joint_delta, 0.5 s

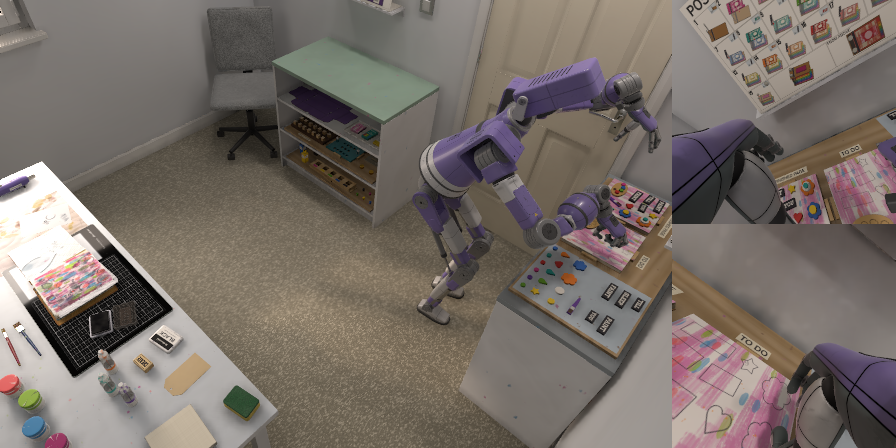R joints 83 22 -70 103 19 -95 79, 545 -26 80, 3 -1 -100, 98 -21 3, 26, tips 16 18 107, 17 74 107, 6 44 74, -10 40 65. L joints 117 44 -46 118 71 -114 60, 477 162 399, 0 0 -100, -100 0 0, 96, tips 15 12 123, 21 -106 124, 4 -106 125, -13 -107 122. Torso joints 397. Base. Camera 321 -1618 1440, -37 59 -72, 84 54 1

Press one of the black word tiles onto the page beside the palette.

R493649541491540636423494t501505500i500497501m501500501r500500501 L500500499500500500500500 B500500500
